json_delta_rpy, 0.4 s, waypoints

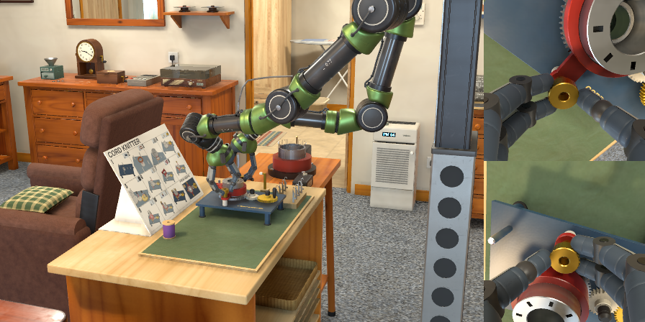R 588 -97 116, 12 4 -99, -93 -34 -12, 17, tips 0 -19 145, 12 14 146, -12 16 146. L 586 56 117, -10 -7 -99, -80 -59 12, 17, tips 0 19 145, 12 -18 147, -12 -13 146. Base. Camera -162 1936 795, 33 -90 -28, -94 -34 -1

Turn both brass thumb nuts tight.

{"right": {"position": {"x": 0.8, "y": 0.6, "z": 1.0}, "grip": 0.18, "thumb": {"thumb_x": 0.0, "thumb_y": -3.3, "thumb_z": 0.1}, "index": {"index_x": 0.0, "index_y": 3.0, "index_z": 0.3}, "middle": {"middle_x": 0.0, "middle_y": 2.1, "middle_z": 0.1}}, "left": {"position": {"x": 0.6, "y": -1.3, "z": 0.4}, "rotation": {"roll": 0.0, "pitch": -0.2, "yaw": 0.1}, "grip": 0.19, "thumb": {"thumb_x": 0.0, "thumb_y": 4.2, "thumb_z": 0.2}, "index": {"index_x": 0.0, "index_y": -3.6, "index_z": 0.4}, "middle": {"middle_x": 0.0, "middle_y": -4.0, "middle_z": 0.2}}, "base": {"forward": 0.1, "left": 0.0, "turn_left": 0.0}}
